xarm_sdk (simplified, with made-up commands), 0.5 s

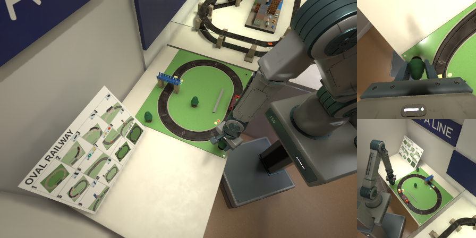R 390 -47 860, 1 1 -100, 35 -94 0, 41. Base. Camera 686 192 1617, -16 -48 -86, -96 28 2
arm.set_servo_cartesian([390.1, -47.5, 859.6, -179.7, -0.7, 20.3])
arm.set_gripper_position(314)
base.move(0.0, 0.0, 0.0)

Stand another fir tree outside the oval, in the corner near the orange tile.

arm.set_servo_cartesian([389.1, -48.2, 843.4, -180.1, -0.1, 20.3])
arm.set_gripper_position(267)
base.move(-0.3, 0.0, 0.0)
